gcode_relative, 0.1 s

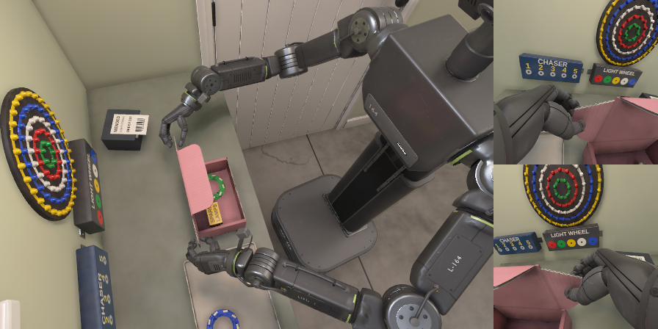R 590 -276 171, 27 72 -64, 94 -35 0, 18, tips 13 25 104, 17 54 105, 4 55 105, -11 56 102, -23 58 92. L 628 17 166, 5 -77 -64, -100 -6 0, 12, tips 13 -29 103, 19 -53 104, 5 -54 104, -8 -34 54, -18 -33 49. Base. Camera 637 214 1005, -23 -37 -90, -91 42 5

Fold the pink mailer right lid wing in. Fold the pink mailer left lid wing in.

T1 G91 G1 X0.0 Y0.0 Z0.0 A0.0 B0.0 C0.0 S9.9
T2 G91 G1 X0.0 Y0.0 Z0.0 A0.0 B0.0 C0.0 S9.9
T2 M100 (thumb) -0.6 1.9 2.1
T2 M100 (index) 0.6 0.6 1.5
T2 M100 (middle) 0.0 1.6 1.5
T2 M100 (ring) -0.2 0.0 0.9
T2 M100 (little) 0.1 0.0 1.3
